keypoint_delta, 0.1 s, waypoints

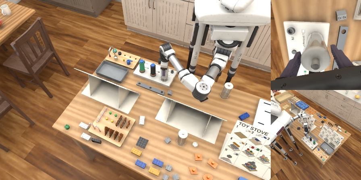R 116 1274 1032, 0 100 -1, -22 -1 -97, 71. Base. Camera 2249, -6 82 56, 100 8 0

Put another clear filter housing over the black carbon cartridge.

R500472500499501500500500500 B500500500
